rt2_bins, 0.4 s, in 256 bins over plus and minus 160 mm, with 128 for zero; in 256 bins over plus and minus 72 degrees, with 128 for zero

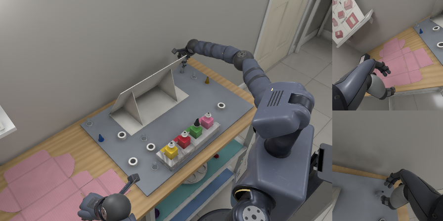R 622 -676 935, 0 0 -100, 67 -75 0, 30, tips 15 25 124, 24 70 125, 6 70 125, -10 40 66, -22 39 59. L 490 350 1113, 0 -1 -100, -100 10 0, 40, tips 15 -20 125, 24 -74 125, 7 -74 125, -10 -41 66, -22 -39 60. Base. Camera 159 584 1985, 28 -61 -74, -91 -42 1

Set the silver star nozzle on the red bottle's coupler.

0 128 128 101 128 128 128 192 127 130 128 128 126 127 128 126 128 128 128 128 128 128 128 128 128 128 128 128 128 149 128 128 128 128 128 128 128 128 128 128 128 128 128 128 128 128 128 128
